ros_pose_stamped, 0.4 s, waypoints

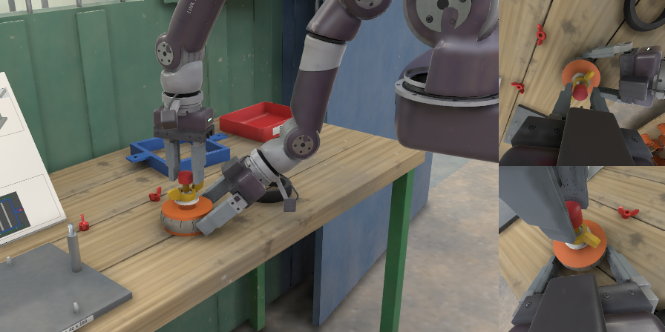R 484 110 821, 64 45 -62, 58 -82 0, 92. L 509 128 902, 1 0 -100, -98 -19 -1, 37. Base. Camera -71 905 1312, 46 -80 -38, -87 -50 -1
right_pose: {position: {x: 0.4845, y: 0.1102, z: 0.8213}, orientation: {x: -0.858, y: -0.274, z: -0.413, w: 0.131}}
right_gripper: {position: 0.0917}
left_pose: {position: {x: 0.5086, y: 0.1280, z: 0.9020}, orientation: {x: -0.771, y: 0.636, z: -0.003, w: 0.002}}
left_gripper: {position: 0.0367}
base: {forward: 0.0000, left: 0.0000, turn_left: 0.000}

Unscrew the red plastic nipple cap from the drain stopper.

right_pose: {position: {x: 0.4846, y: 0.1101, z: 0.8178}, orientation: {x: -0.861, y: -0.275, z: -0.409, w: 0.128}}
right_gripper: {position: 0.0790}
left_pose: {position: {x: 0.5097, y: 0.1279, z: 0.9010}, orientation: {x: -0.641, y: 0.768, z: -0.001, w: 0.003}}
base: {forward: 0.0000, left: -0.0001, turn_left: 0.000}
